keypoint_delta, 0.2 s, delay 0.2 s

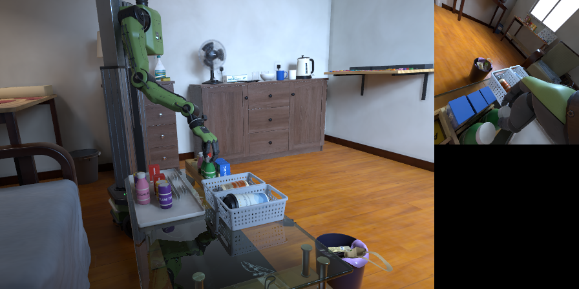R -46 348 1176, -4 100 -5, 70 -1 -72, 23, tips 16 27 125, 24 64 125, 6 65 126, -10 43 55. Base. Camera 903, -1 24 97, 100 4 0

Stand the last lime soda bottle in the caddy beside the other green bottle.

R499508500511499490491499512t499511498i499496499m500492497r500500500 B500500500
